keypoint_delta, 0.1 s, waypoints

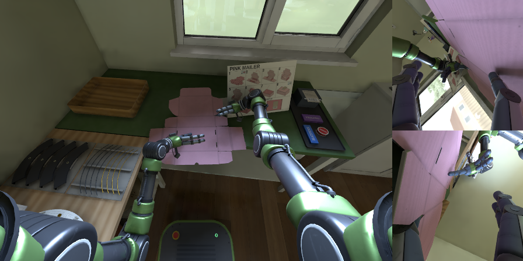R 115 603 576, -92 12 -37, 10 -84 -53, 126, tips 0 -77 144, 12 74 147, -12 74 147. L -7 622 444, 88 21 43, -45 64 62, 126, tips 0 69 147, 12 -74 147, -12 -74 147. Base. Head 0 52. Camera 687, 0 79 61, 100 0 0

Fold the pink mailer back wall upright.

R500494499500498502500500500t500502501i500500500m500500500 L501515501500502498500500500t500506498 B500500500 E501501
